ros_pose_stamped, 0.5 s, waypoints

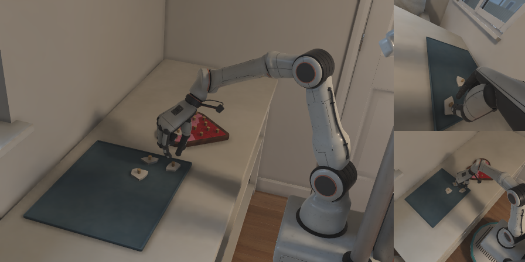R 619 -64 852, 0 0 -100, 65 76 1, 6, tips 21 47 177, 22 86 178, 9 62 105, -14 57 93, -30 55 84. Base. Camera 159 1271 1775, 24 -83 -50, -95 -31 7
pose: {position: {x: 0.6187, y: -0.0635, z: 0.8524}, orientation: {x: 0.347, y: 0.938, z: 0.002, w: 0.001}}
gripper: {position: 0.0056}
thumb: {thumb_x: 0.0210, thumb_y: 0.0471, thumb_z: 0.1772}
index: {index_x: 0.0223, index_y: 0.0860, index_z: 0.1778}
middle: {middle_x: 0.0091, middle_y: 0.0619, middle_z: 0.1049}
ring: {ring_x: -0.0140, ring_y: 0.0574, ring_z: 0.0933}
little: {little_x: -0.0305, little_y: 0.0554, little_z: 0.0845}
base: {forward: 0.0000, left: 0.0000, turn_left: 0.000}

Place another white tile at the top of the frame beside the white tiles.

pose: {position: {x: 0.6164, y: -0.0634, z: 0.8154}, orientation: {x: 0.344, y: 0.939, z: 0.003, w: -0.002}}
gripper: {position: 0.0062}
thumb: {thumb_x: 0.0211, thumb_y: 0.0472, thumb_z: 0.1772}
index: {index_x: 0.0221, index_y: 0.0860, index_z: 0.1778}
middle: {middle_x: 0.0091, middle_y: 0.0618, middle_z: 0.1050}
ring: {ring_x: -0.0142, ring_y: 0.0578, ring_z: 0.0930}
little: {little_x: -0.0299, little_y: 0.0554, little_z: 0.0840}
base: {forward: -0.0001, left: 0.0004, turn_left: 0.000}
